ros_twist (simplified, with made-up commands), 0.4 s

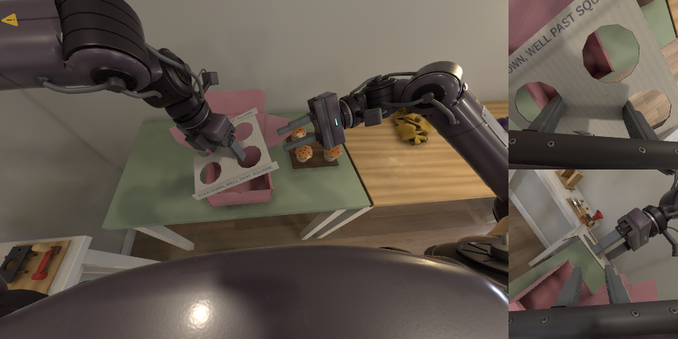R 385 -107 353, -13 93 -34, 47 36 81, 31. L 397 33 306, 4 -34 -94, -54 -80 27, 75. Base. Head -6 57. Camera 123 -9 645, 54 -5 -84, -10 -100 0

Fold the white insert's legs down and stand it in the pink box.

right_twist: {linear: {x: 0.201, y: 0.033, z: 0.006}, angular: {x: 0.11, y: -0.80, z: 0.30}}
right_gripper: {position: 0.026}
left_twist: {linear: {x: 0.002, y: 0.001, z: -0.001}, angular: {x: 0.00, y: 0.00, z: 0.00}}
left_gripper: {position: 0.065}
cmd_vel: {linear: {x: 0.000, y: 0.000}, angular: {z: 0.000}}
head: {pan: 0.00, tilt: 0.00}
